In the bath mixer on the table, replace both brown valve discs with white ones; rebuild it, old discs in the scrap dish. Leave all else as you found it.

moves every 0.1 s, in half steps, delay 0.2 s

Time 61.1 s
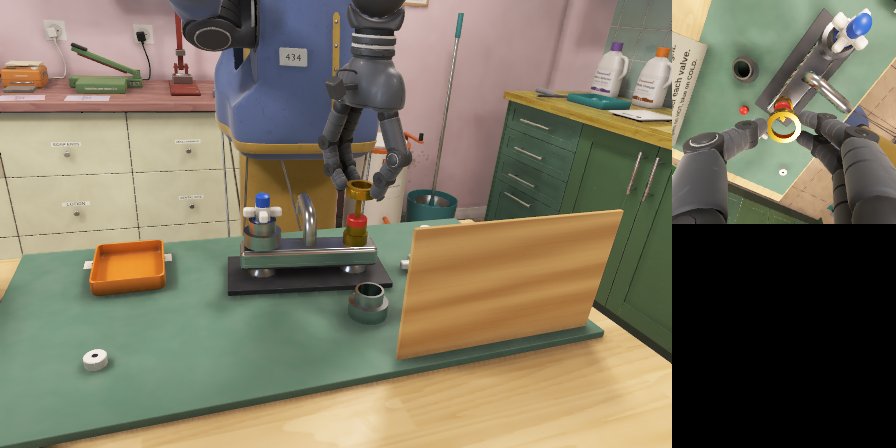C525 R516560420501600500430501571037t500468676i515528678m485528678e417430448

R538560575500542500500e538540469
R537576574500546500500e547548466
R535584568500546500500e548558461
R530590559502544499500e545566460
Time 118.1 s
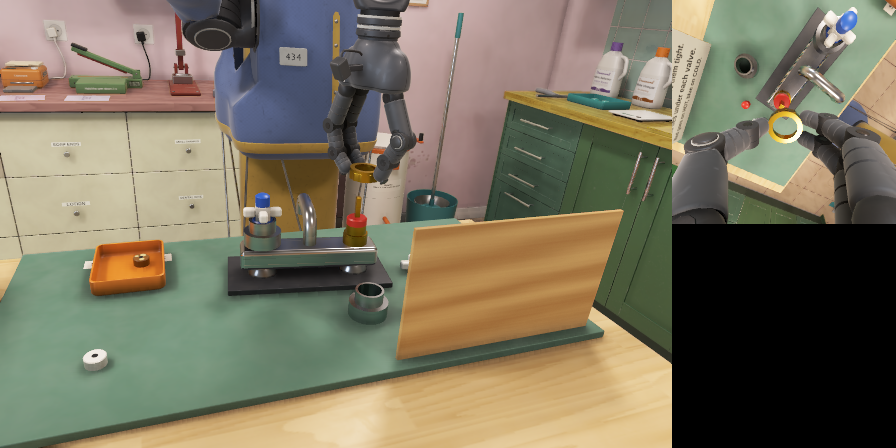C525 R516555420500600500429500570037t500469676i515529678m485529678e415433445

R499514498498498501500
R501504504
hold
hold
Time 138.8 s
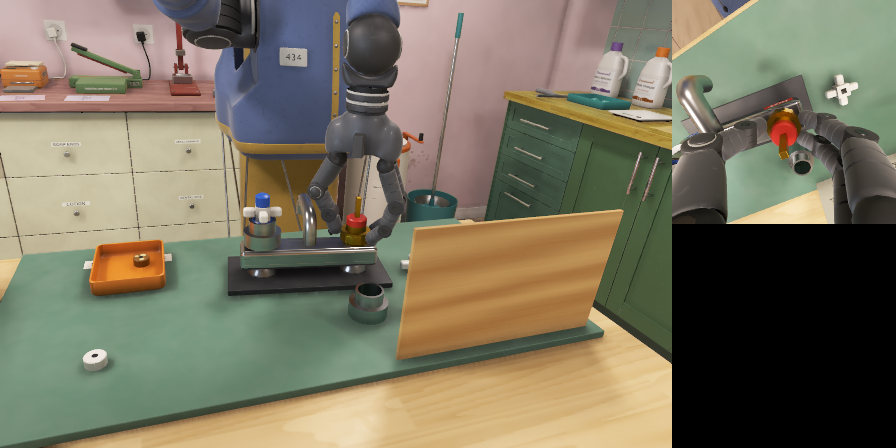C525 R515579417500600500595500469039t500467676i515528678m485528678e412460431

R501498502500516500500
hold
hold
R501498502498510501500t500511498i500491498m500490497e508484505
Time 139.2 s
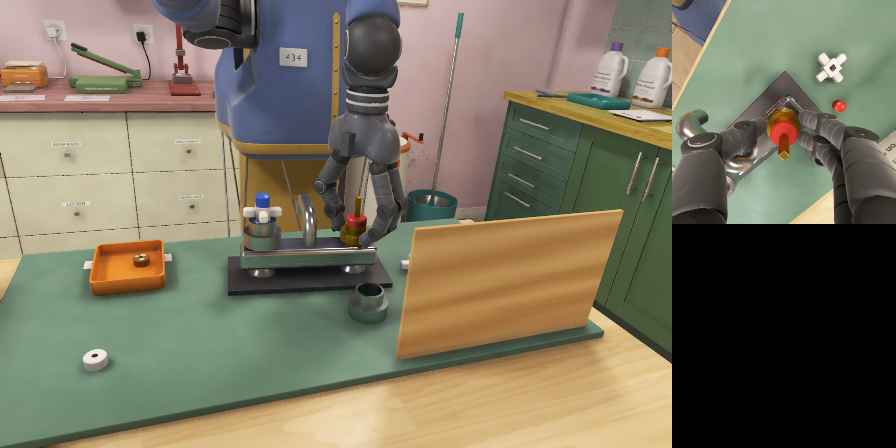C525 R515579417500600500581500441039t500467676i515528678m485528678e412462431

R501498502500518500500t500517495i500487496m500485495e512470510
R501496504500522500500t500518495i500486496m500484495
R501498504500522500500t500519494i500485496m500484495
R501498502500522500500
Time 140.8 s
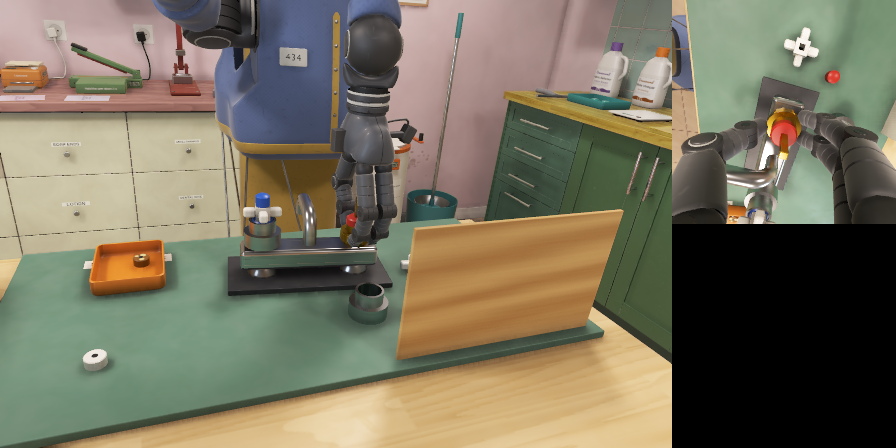C525 R515579417500600500538500407037t500468676i515527678m485528678e412461431

R501498502500498500500t500514496i500489497m500487496e498498501
R501498502500494500500t500505499i500496499m500496499
R501498504500492500500t500499500i500501500m500501500
R501498504500492500500t500498500i500502500m500502500
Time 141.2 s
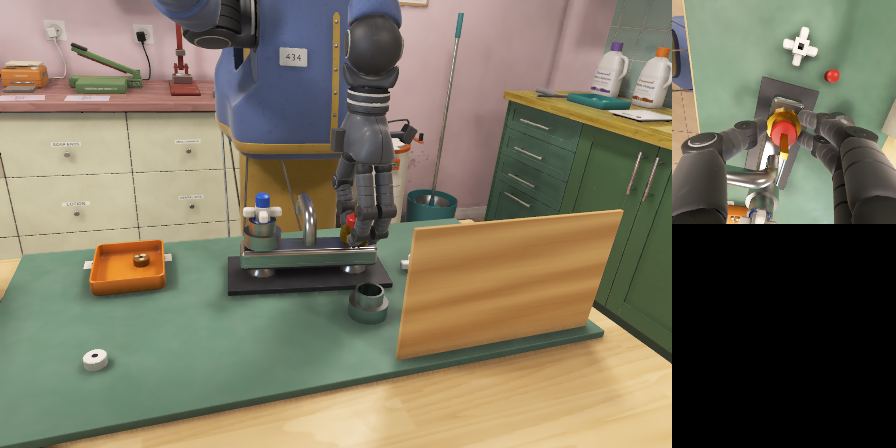C525 R515579417500600500539500408038t500467676i515528678m485528678e413460431

R501498502500490500500t500497500i500503500m500503500
R501498502500482500500t500496500i500504500m500504500
R503498503500452500500t500495500i500507500m500507500e501492504
R503496503500420500500t500498500m500505500
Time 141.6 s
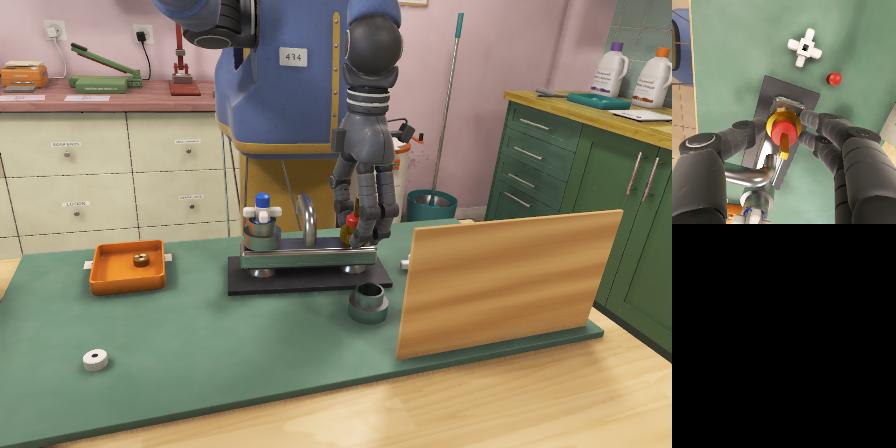C525 R515579417500600500547500412045t500464676i515531678m485532678e413460431

R501496504500404500500i500503500e507478508
R501496502500400500500
R501498502500402500500e510476509
R501500502500402500500
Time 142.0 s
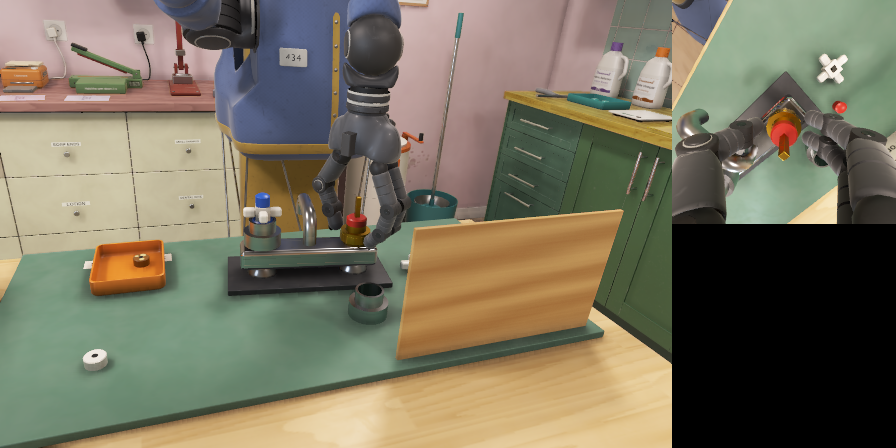C525 R515579417500600500591500458052t500462676i515536678m485536678e414455433

R501496502500402500500e508478510
R501496504500400500500
R501498504500402500500e510476511
R503498501500402500500
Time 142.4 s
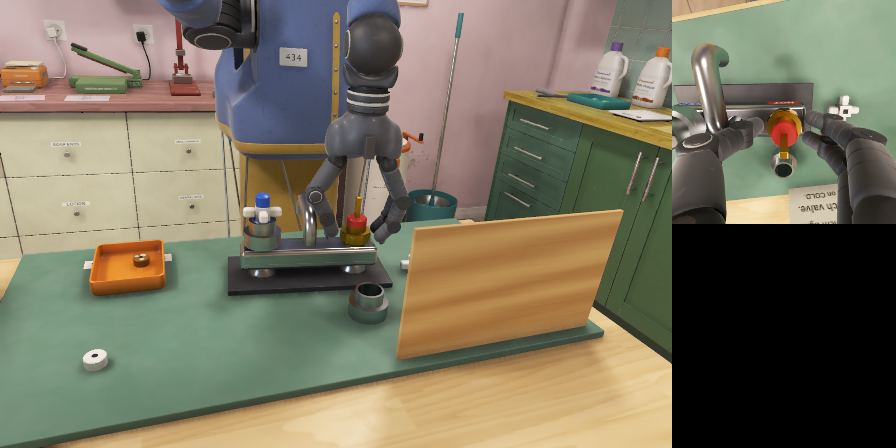C525 R515579417500600500598500520052t500462676i515536678m485537678e416451435

R503496501500402500500e512476510
R501496502500400500500
R501496504500400500500e513476512
R501498504500402500500
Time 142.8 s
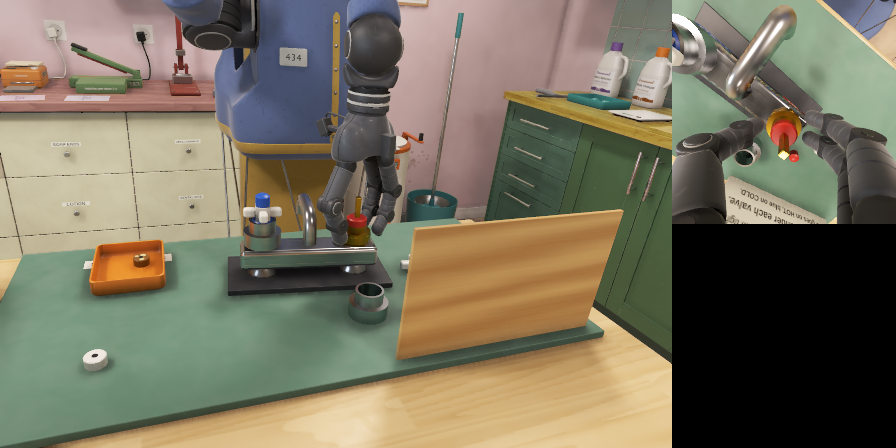C525 R515579417500600500559500580052t500462676i515536678m485537678e418445437

R501496502500402500500e516474515
R501498502500402500500
R501498502500402500500t500504501i500495500m500495500e518474515
R501498502500402500500
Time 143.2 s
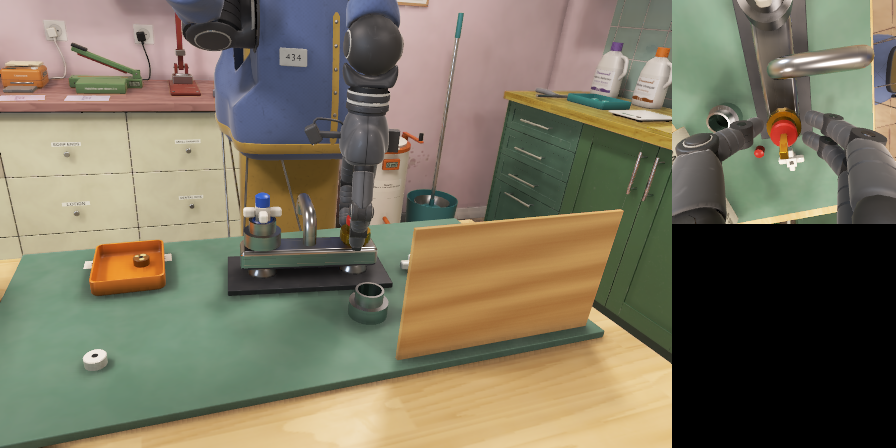C525 R515579417500600500482500598052t500462676i515536678m485537678e422438442

R501496504500410500500t500504500i500495500m500495500
R503496503500440500500t500506500i500495500m500495500
R501498502500472500500t500501500i500495500m500495500e494510494
Ri500495500m500495500e484524485
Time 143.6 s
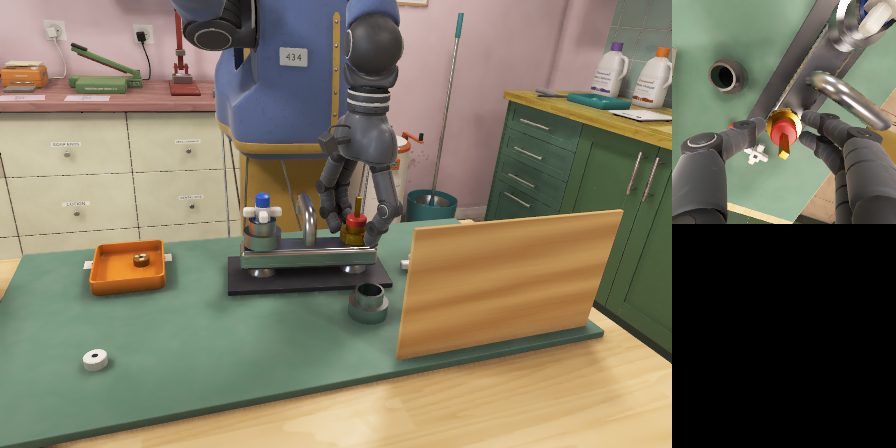C525 R515579417500600500429500570042t500466677i515530678m485531678e426433444

R501498502500502500500t500505498i500497499m500497499
Rt500514496i500493498m500493498e492516490
Rt500521494i500488496m500487496
Rt500521493i500486495m500485495
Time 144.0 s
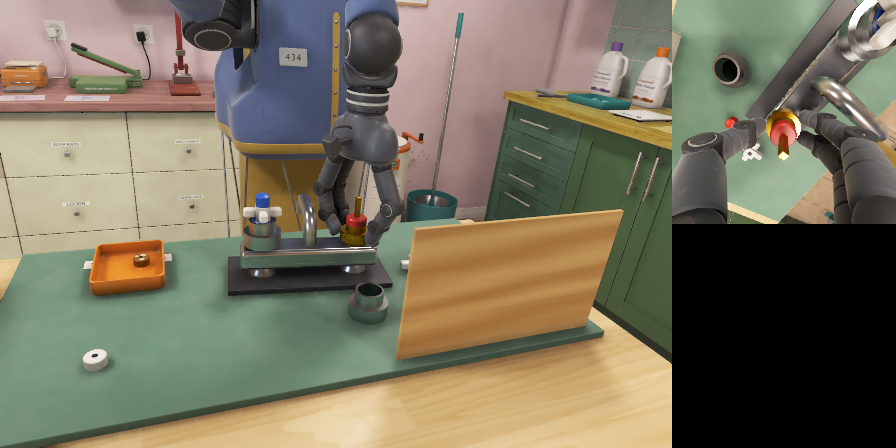C525 R515579417500600500427500568039t500467676i515528678m485529678e423436443

Ri500485495m500484495
R501498504500504500500t500520494
R501498504500512500500e486526484
R501498504500518500500e477540477
R501498504500522500500
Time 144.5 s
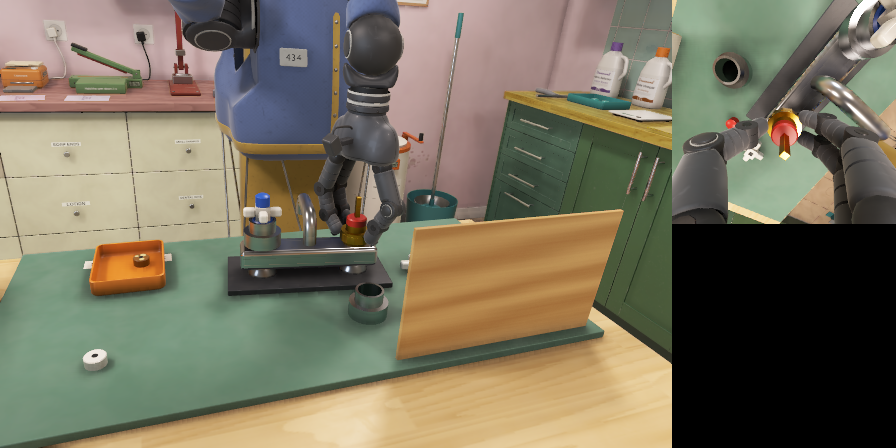C525 R515579417500600500428500570037t500468676i515528678m485529678e422438441

R501498504500524500500
R501498504498524501500
R501498504500524500500
R501498504500524500500
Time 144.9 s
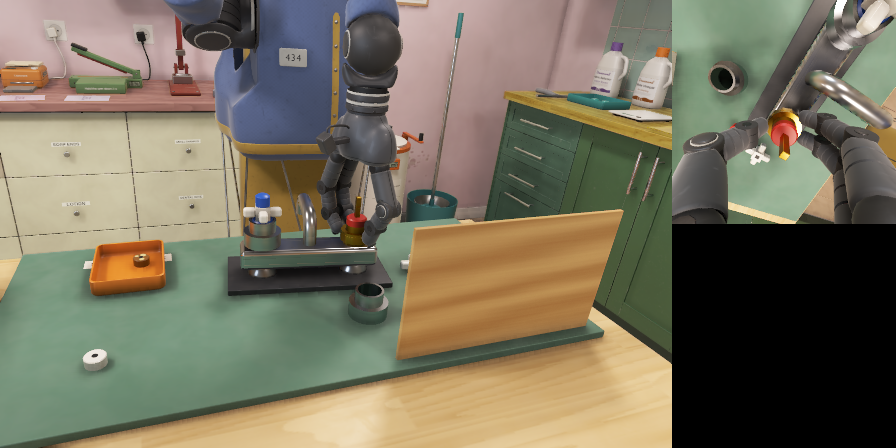C525 R515579417500600500439500579037t500468676i515528678m485529678e420442439

R501498504500524500500
R501498504501524502500
R501498504501524502500
R501498504500524500500
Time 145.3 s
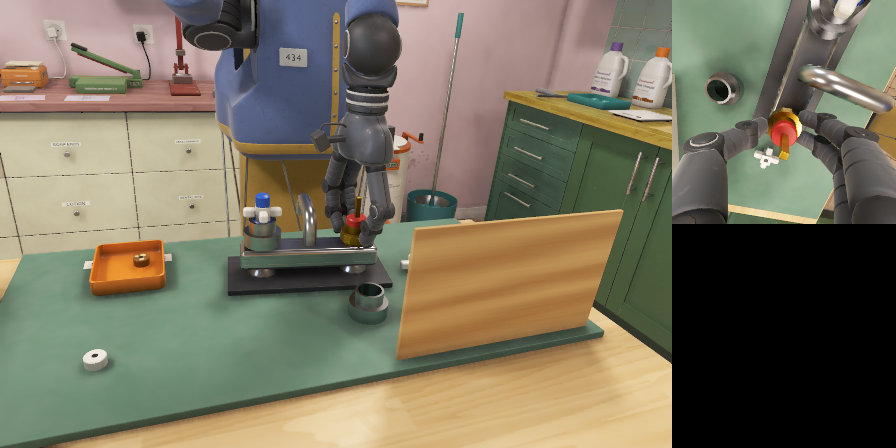C525 R515579417500600500456500590037t500468676i515528678m485528678e418444438

R501498504500524500500
R501498504500524500500
R501498504500522500500
R501498504500522500500
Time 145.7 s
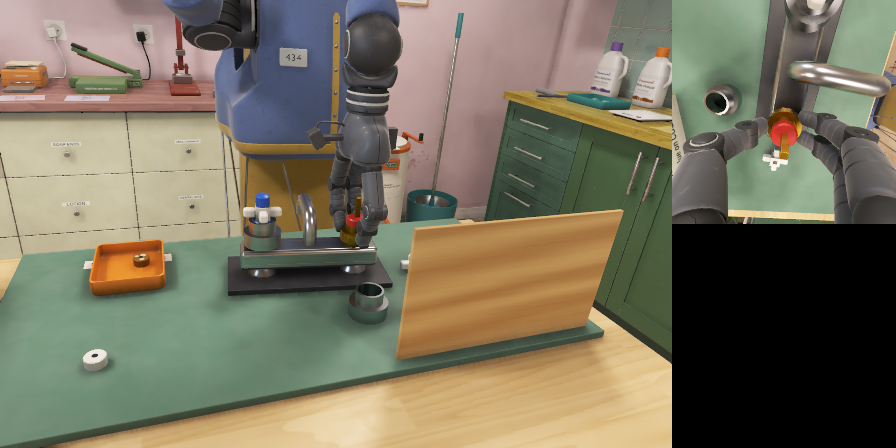C525 R515579417500600500470500595037t500468676i515528678m485528678e418446437

R501498504500524500500
R501498504500524500500e501506496
R501498504500524500500
R503498503500524500500
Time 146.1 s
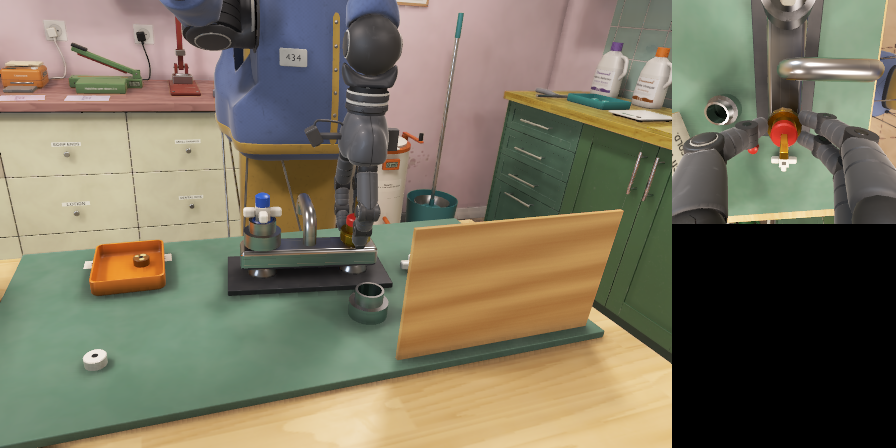C525 R515579417500600500489500599037t500468676i515528678m485528678e417447437

R501498504500524500500
R501498504500524500500
R503498503501522502500
R503498503501522502500
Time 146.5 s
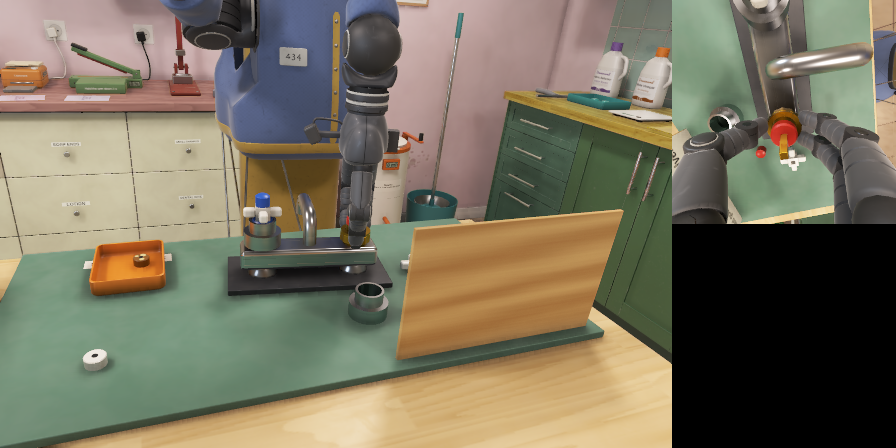C525 R515579417500600499504500600037t500468676i515528678m485528678e416448436

R503498503500524500500
R501498504500524500500
R501498504500524500500e497508497
R503498503500524500500
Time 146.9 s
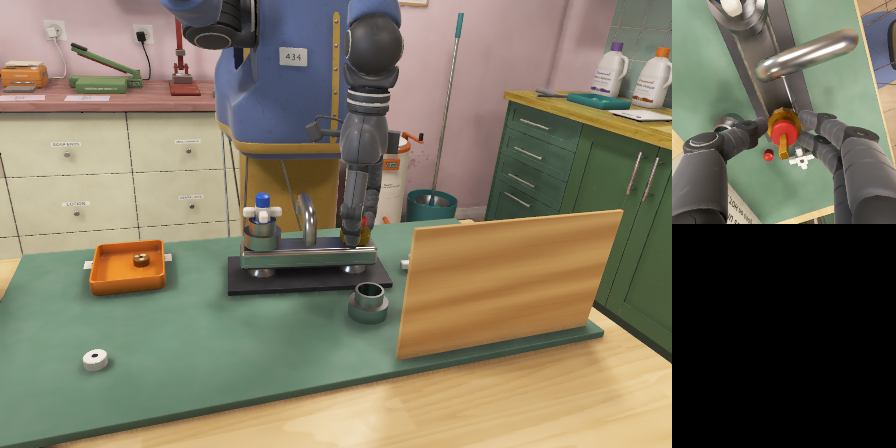C525 R515579417500600500521500598037t500468676i515528678m485528678e416450435

R503498503500524500500
R501498504500522500500
R501498504500524500500
R503498503500524500500
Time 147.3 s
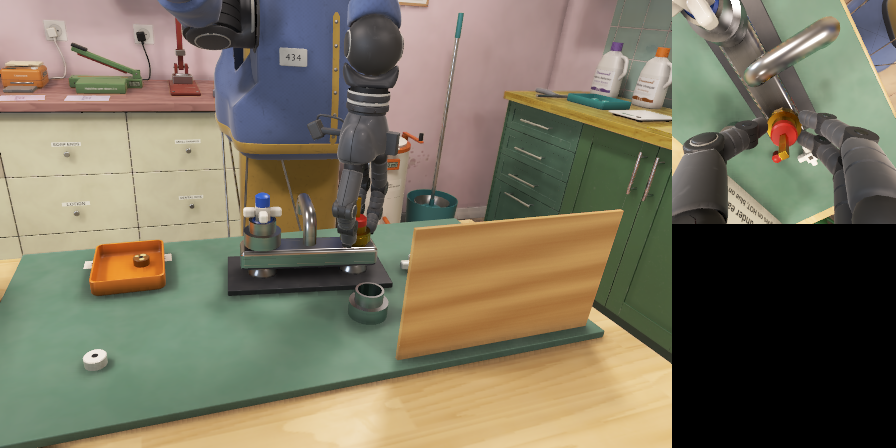C525 R515579417500600500538501592037t500468676i515528678m485528678e416451435

R503498501500524500500
R501498502500524500500e494510496
R501498504500524500500
R503498503500522500500
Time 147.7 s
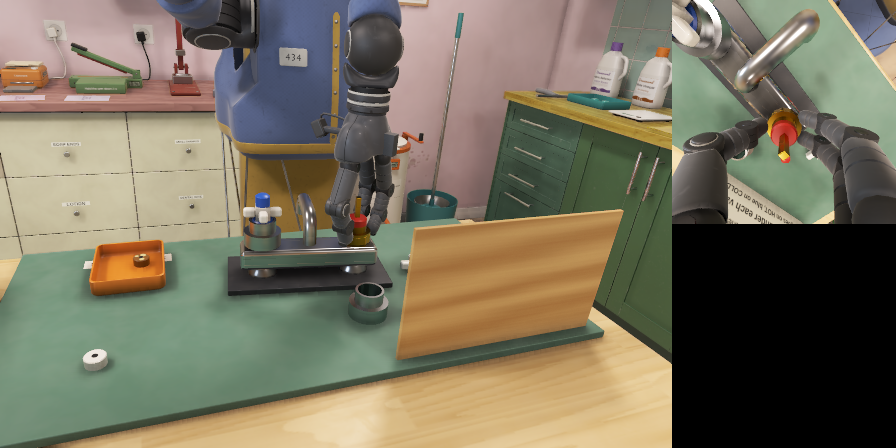C525 R515579417499600500554501584037t500468676i515528678m485528678e415453434

R503498501499522498500
R503498501499524498500
R501498502500524500500e497508497
R503498503500524500500
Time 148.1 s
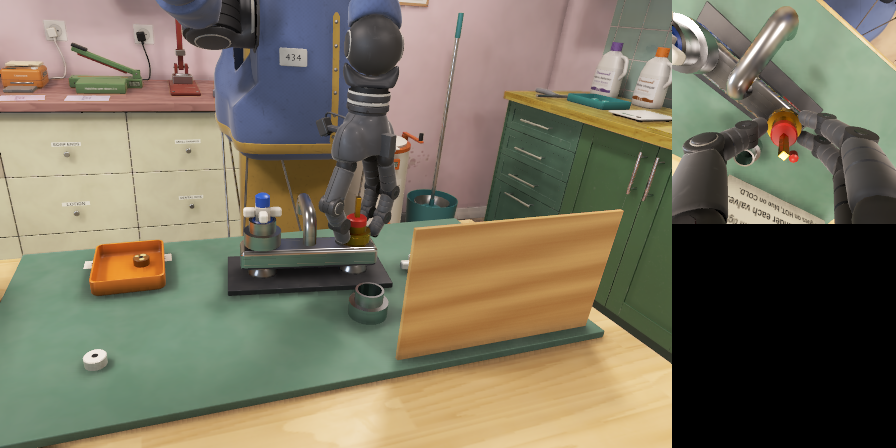C525 R515579417500600500569500573037t500468676i515528678m485528678e414454433

R503498503500524500500
R503498501500524500500e497506497
R503498501500524500500e503492503
R503498503500524500500
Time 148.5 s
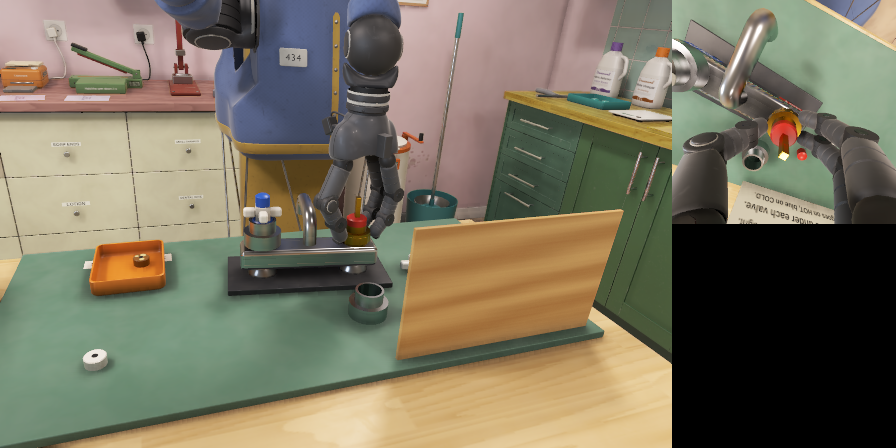C525 R515579417500600500579500561037t500468676i515528678m485528678e414455433

R501498502500524500500
R501498502500522500500
R501498502499520498500
R503498501499514498500
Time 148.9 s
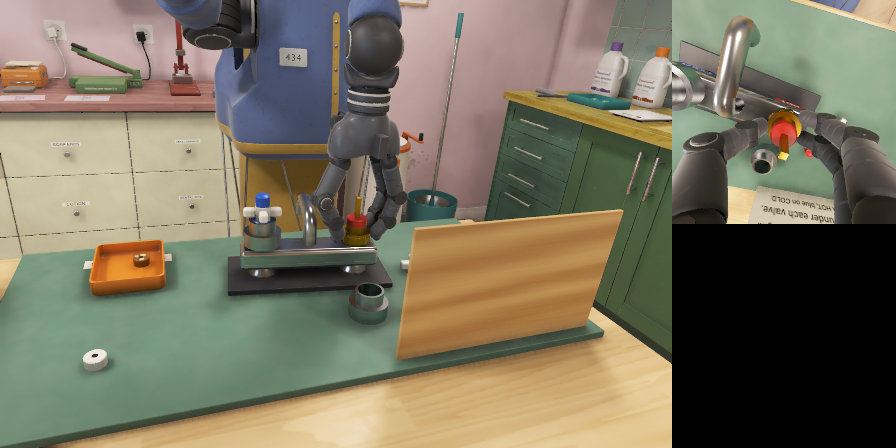C525 R515579417499600500589501546037t500468676i515527677m485528678e415454434

hold
hold
R503498503500508500500e502500499
R503498503500518500500
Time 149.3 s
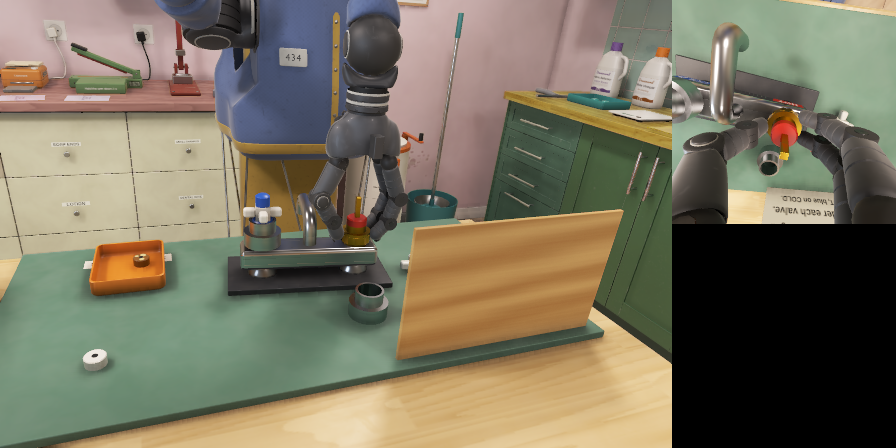C525 R515579417500600500593500537037t500468676i515528678m485528678e414455433

R503498501500524500500
R501498502500524500500
R501498502500524500500
R503498501500524500500
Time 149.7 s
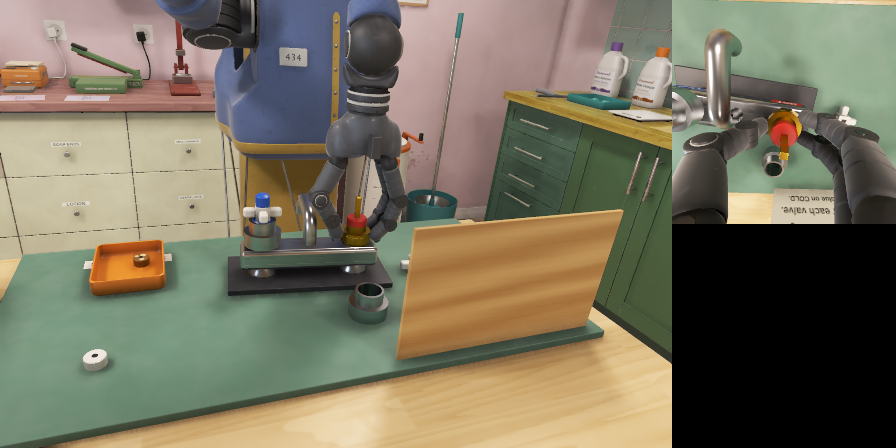C525 R515579417500600500597500524037t500468676i515528678m485528678e414456433

R503498501500524500500
R503498501499522498500
R503498501499524498500e495506498
R501498502500524500500
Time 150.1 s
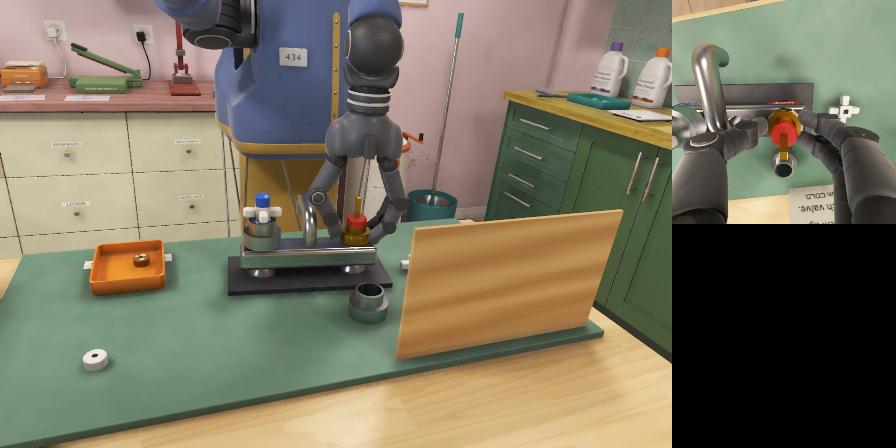C525 R515579417499600500600501509037t500468676i515528677m485528678e414457432

R503498503500524500500
R503498501500524500500
R503498501500524500500
R503498503500524500500
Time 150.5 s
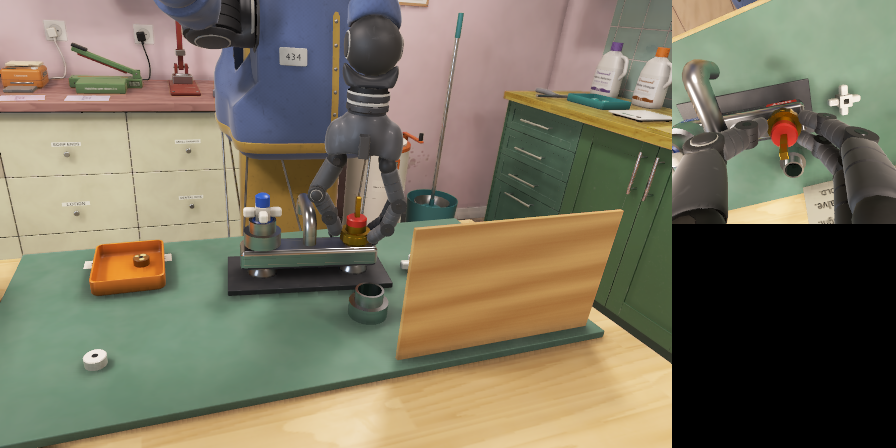C525 R515579417500600500599500490037t500468676i515527677m485528678e413458432

R503498503499524498500
R503498501499524498500
R501498502500524500500
R503498501500524500500
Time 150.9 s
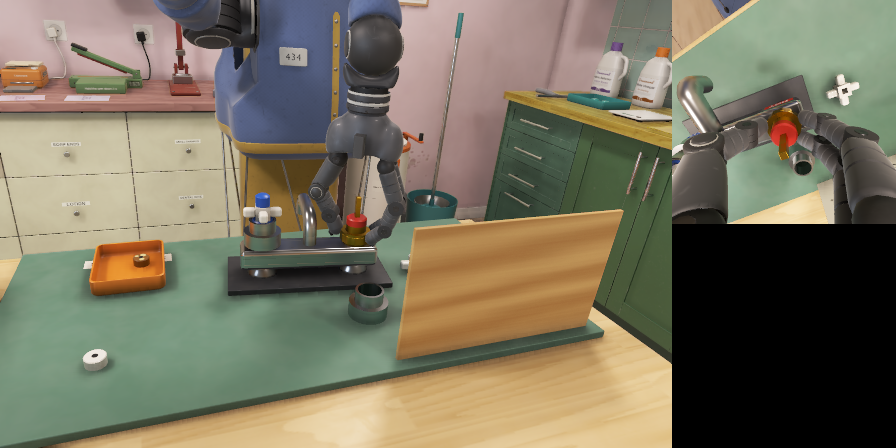C525 R515579417500600500596500473037t500468676i515527677m485528678e413460431

R503498501498520501500e497504499
R503498501497514499500
R503498501500510500500
R503498501500510500500
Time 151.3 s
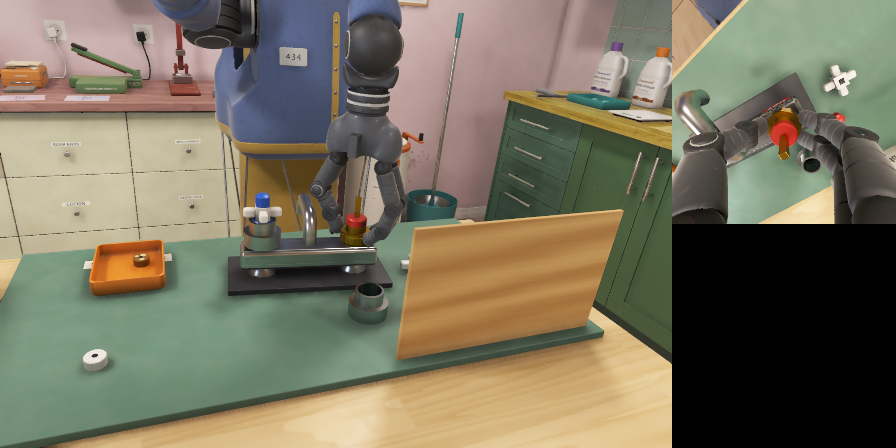C525 R515579417500600500592500460037t500468676i515527677m485528678e413460431

R503498501500510500500
R503498501499510498500
R503498501499510498500
R503498501499510498500
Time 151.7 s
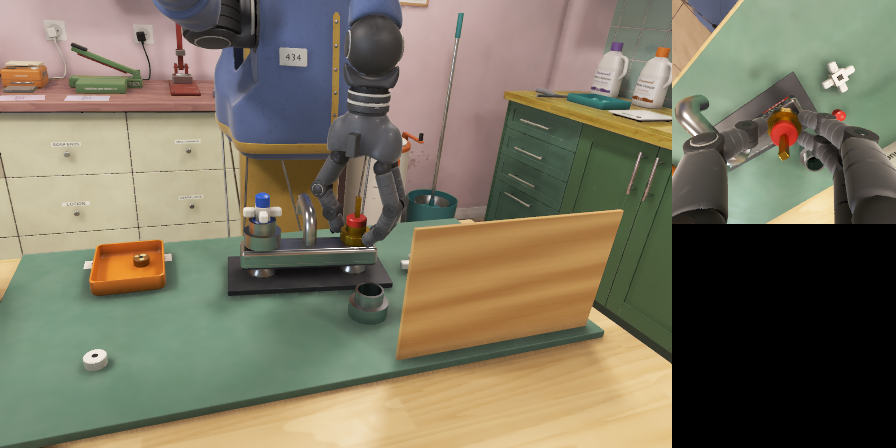C525 R515579417499600500590501456037t500468676i515527677m485528678e413461431

R503498501500512500500
R503498501498512501500e501496502
R503498501498510501500e501488504
R503498501499510498500e504488505
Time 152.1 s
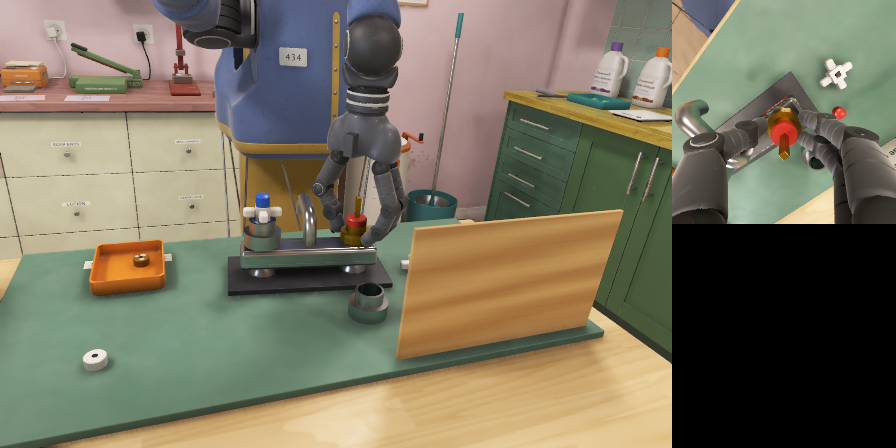C525 R515579417500600501587500451037t500468676i515527677m485528678e412461431

R503498501499518498500e502486506
R501498502500522500500i500487496
R501498502500496500500
hold
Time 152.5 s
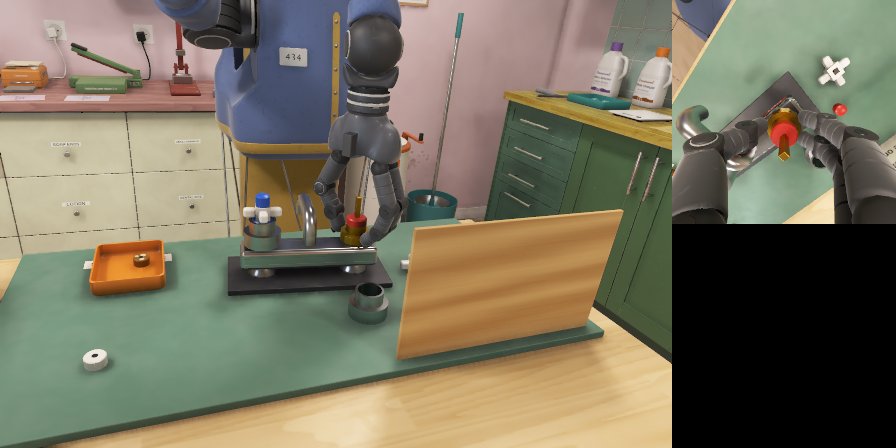C525 R515579418500600500582500443037t500468676i515527677m485529678e414457432

hold
hold
hold
R501498502500508500500
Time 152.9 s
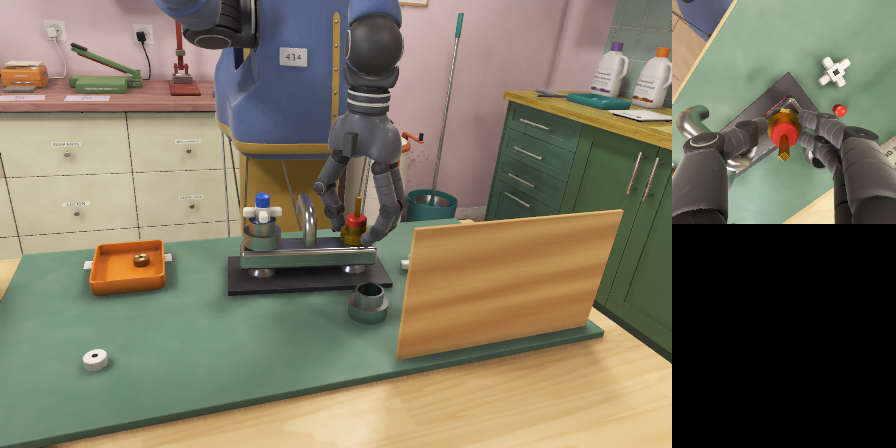C525 R515579418500600501584501446037t500468676i515527677m485529678e414457432

R501498502500512500500
hold
R500498500498504501500
Ri500488497m500483495
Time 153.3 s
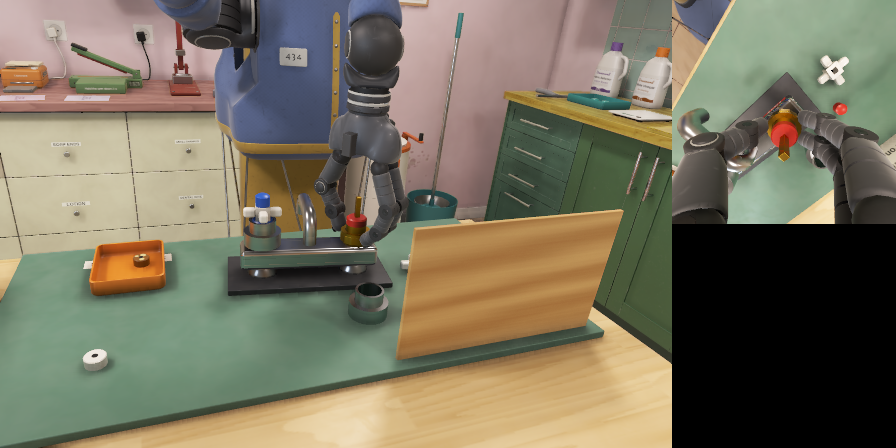C525 R515579418500600501582501443037t500469676i515527677m485529678e414458432

hold
R501498502500500500500
hold
hold
